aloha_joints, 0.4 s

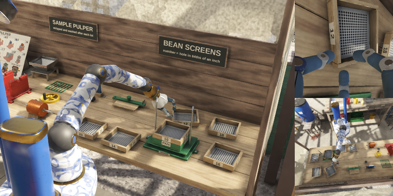R joints 0 62 -34 68 11 23 90, 716 -306 877, 39 -50 -77, -38 -85 36, 34, tips 0 -25 147, 22 12 147, -22 13 146. Torso joints 519. Base. Camera -949 -578 1859, 86 21 -47, 25 -97 3
[-0.003, 1.087, -0.599, 1.190, 0.185, 0.406, 1.569, 0.24, 0.000, -0.025, 0.147, 0.022, 0.012, 0.147, -0.022, 0.013, 0.146, 0.519, 0.000, 0.000, 0.000]

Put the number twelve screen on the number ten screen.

[-0.005, 1.088, -0.600, 1.189, 0.185, 0.408, 1.571, 0.24, 0.000, -0.025, 0.146, 0.022, 0.013, 0.147, -0.022, 0.013, 0.147, 0.519, -0.017, -0.014, 0.000]
